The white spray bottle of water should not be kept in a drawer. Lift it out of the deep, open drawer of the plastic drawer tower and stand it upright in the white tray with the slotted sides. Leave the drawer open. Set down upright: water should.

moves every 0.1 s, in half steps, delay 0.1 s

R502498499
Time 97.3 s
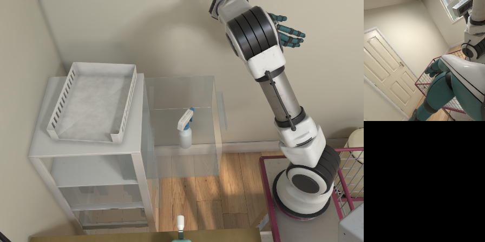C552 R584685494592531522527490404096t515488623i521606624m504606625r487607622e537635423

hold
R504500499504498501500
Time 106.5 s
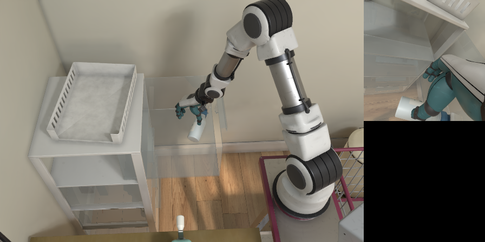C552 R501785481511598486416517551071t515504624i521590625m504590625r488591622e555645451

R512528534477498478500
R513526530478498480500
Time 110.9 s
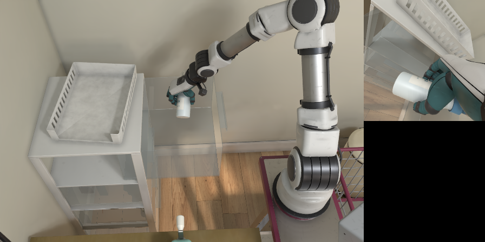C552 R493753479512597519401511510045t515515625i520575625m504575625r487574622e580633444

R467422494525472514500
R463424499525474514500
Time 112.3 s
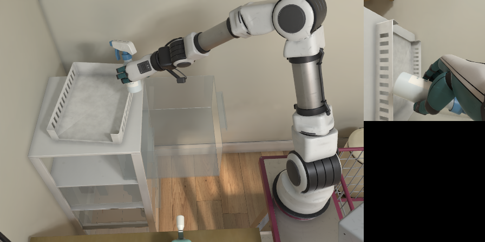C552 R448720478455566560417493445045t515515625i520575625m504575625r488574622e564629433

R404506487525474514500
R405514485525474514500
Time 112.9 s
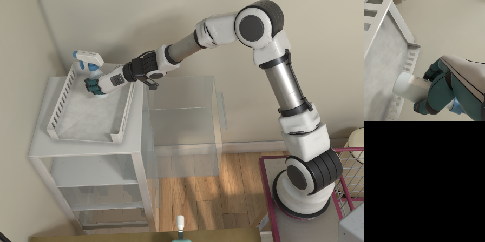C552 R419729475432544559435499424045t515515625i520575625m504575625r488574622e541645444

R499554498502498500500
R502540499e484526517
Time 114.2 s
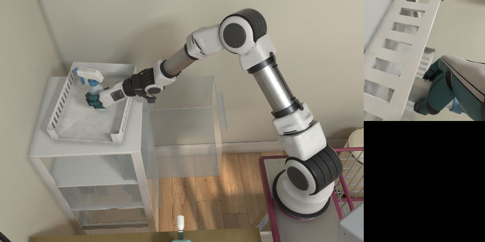C552 R417743475431543558436500423045t514515624i520575625m504575625r488574622e536652447

R503508497
R502508499
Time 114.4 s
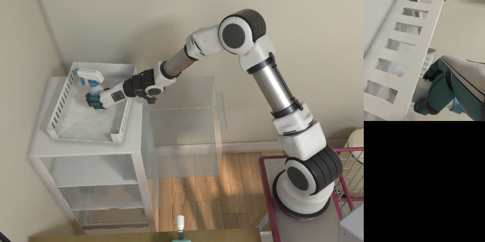C552 R417744475430541558436499423045t514515624i520575625m504575625r488574622e536653448

R502508499
R502508499
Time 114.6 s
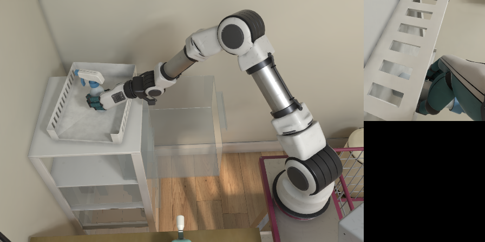C552 R417745475430541558436499423045t514515624i520575625m504575625r488574622e535653448

R502494499
hold
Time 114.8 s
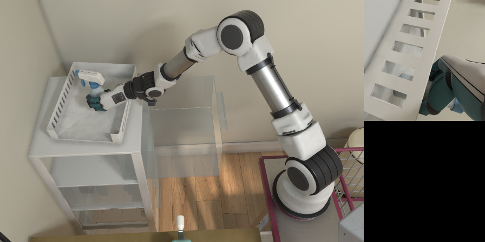C552 R417745475430541558436499423045t512515624i520575625m504575625r488574622e535653448

Rt502529494i501484497
hold
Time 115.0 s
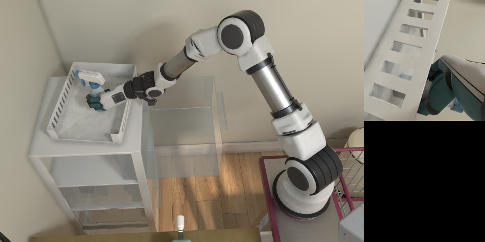C552 R417745475430541558436499423045t513515624i520575625m504575625r488574622e535653448

hold
hold
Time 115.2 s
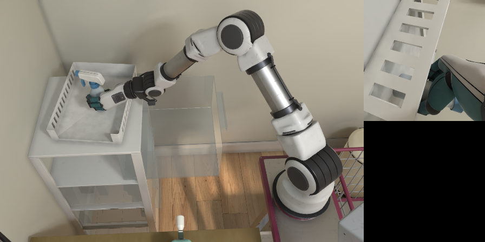C552 R417745475430541558436499423045t513515624i521575625m504574625r488574622e535653448

Rt501515498i500492499m500496499r500498500
R502496499t499500500i499500500m499500500r499500500
Rt500498500i500502500m500502500r500502500
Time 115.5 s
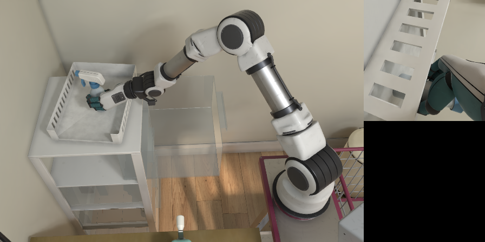C552 R417745475430541558436499423046t514514625i521575626m504575625r488574622e535653448

Rt499496500i500504500m500504500r500505500
Rt500492500i500510500m501511500r501512500
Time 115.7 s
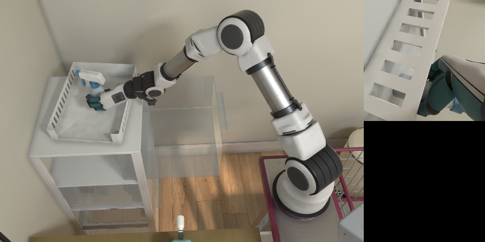C552 R417745475430541558436499423050t513512625i521577626m504577625r488576622e535653448

Rt501481499i500521500m500520500r500521500
Rt501484500m500519500
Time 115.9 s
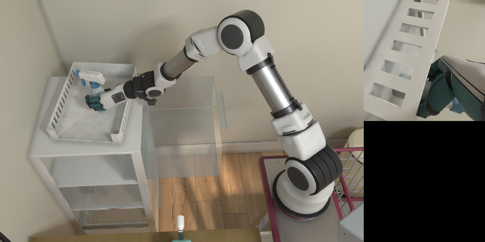C552 R417745475430541558436499423068t514504625i521587626m504587626r488587622e535653448

Rt501491499r499512499
Rt501499500
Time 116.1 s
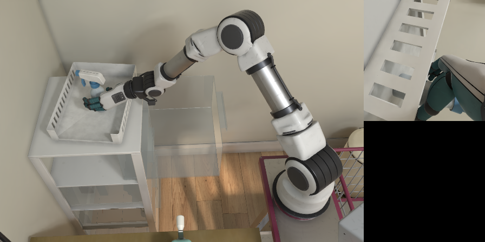C552 R417745475430541558436499423088t514494625i521598626m504598626r488597622e535653448

hold
hold
hold
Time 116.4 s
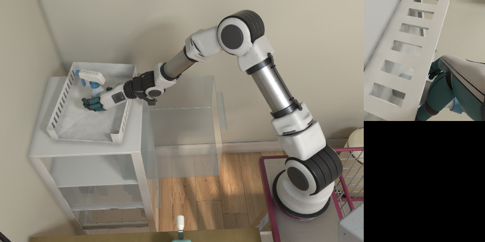C552 R417745475430541558436499423088t515495624i521598626m504599626r487599621e535653448

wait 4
R505494495
R510492492
R517486488
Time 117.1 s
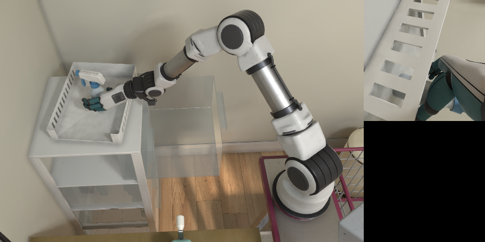C552 R418745474430541558436499423088t515495624i521598626m504599626r487599621e536652447

R525482481
R534476471
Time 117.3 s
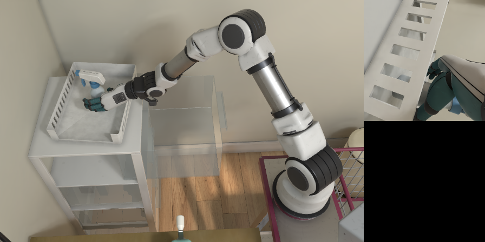C552 R419744473430541558436499423088t515495624i521598626m504599626r487599621e537650446

R544472463
R552460457
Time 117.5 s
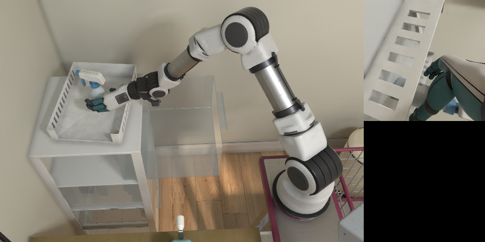C552 R423741470430541558436499423088t515495624i521598626m504599626r487599621e539646443

R557450452
R557436452
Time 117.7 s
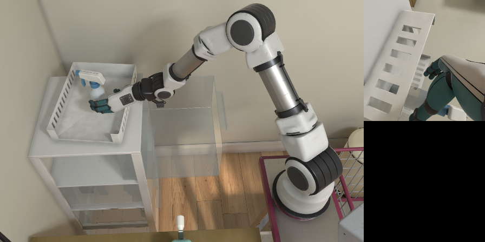C552 R428738466430541558436499423088t515495624i521598626m504599626r487599621e543640439

R551424459
R541422467
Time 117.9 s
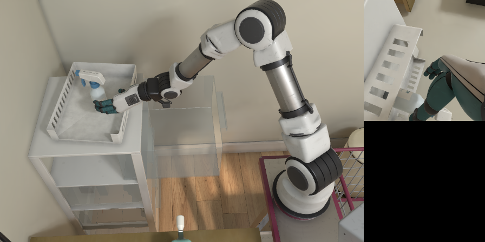C552 R434731461430541558436499423088t515495624i521598626m504599626r487599621e549634432

R533432475
R521450480
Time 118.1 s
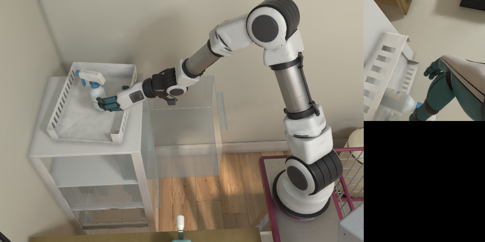C552 R438724458430541558436499423088t515495624i521598626m504599626r487599621e554629427

R515464487
R510478492
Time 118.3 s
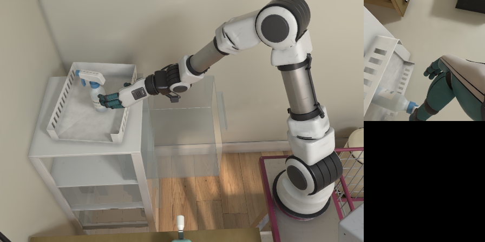C552 R439719456430541558436499423088t515495624i521598626m504599626r487599621e556627424

hold
hold
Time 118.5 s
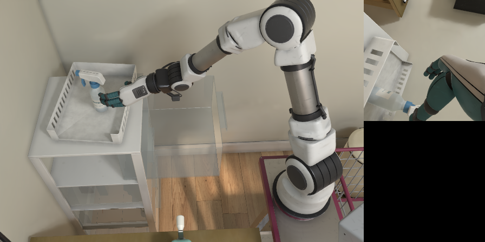C552 R440718456430541558436499423088t515495624i521598626m504599626r487599621e557626423

hold
hold
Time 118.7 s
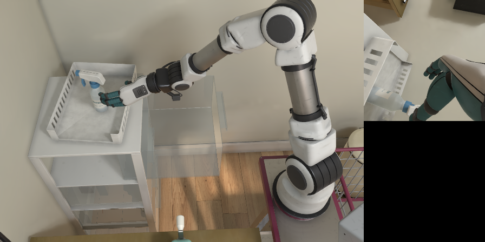C552 R440718456430541558436499423088t515495624i521598626m504599626r487599621e557626423

hold
hold
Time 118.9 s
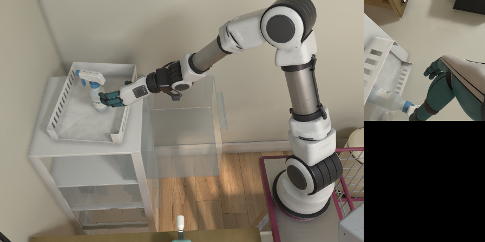C552 R440718456430541558436499423088t515495624i521598626m504599626r487599621e557626423

hold
hold
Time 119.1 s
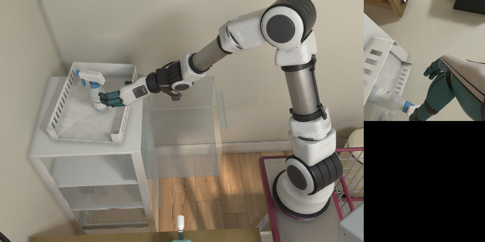C552 R440718456430541558436499423088t515495624i521598626m504599626r487599621e557626423

hold
hold
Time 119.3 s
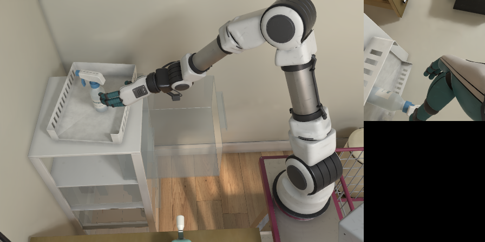C552 R440718456430541558436499423088t515495624i521598626m504599626r487599621e557626423

done
